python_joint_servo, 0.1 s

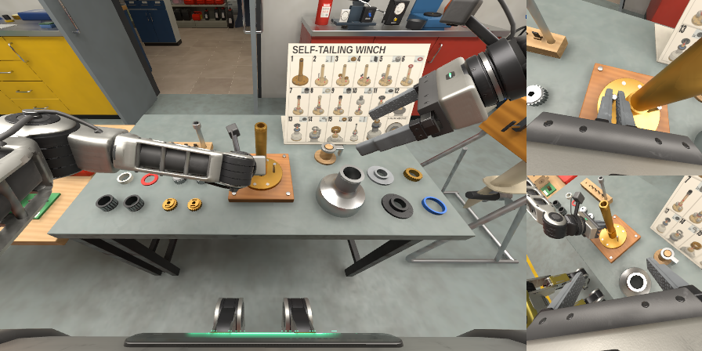R joints 116 80 -99 128 -68 61 -11, 383 -195 282, 33 55 -77, 86 -51 0, 110. L joints 79 25 -105 111 -156 80 101, 497 49 78, 74 -1 -67, -1 -100 1, 9. Torso joints 380. Base. Head 0 50. Camera 117 0 468, 64 0 -77, 0 -100 0
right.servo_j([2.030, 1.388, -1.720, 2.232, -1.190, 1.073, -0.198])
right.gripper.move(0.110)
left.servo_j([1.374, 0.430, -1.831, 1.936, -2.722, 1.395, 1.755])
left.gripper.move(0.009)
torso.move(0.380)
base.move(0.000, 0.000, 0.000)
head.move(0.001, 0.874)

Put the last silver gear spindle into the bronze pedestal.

left.servo_j([1.363, 0.425, -1.838, 1.925, -2.735, 1.390, 1.759])
left.gripper.move(0.000)
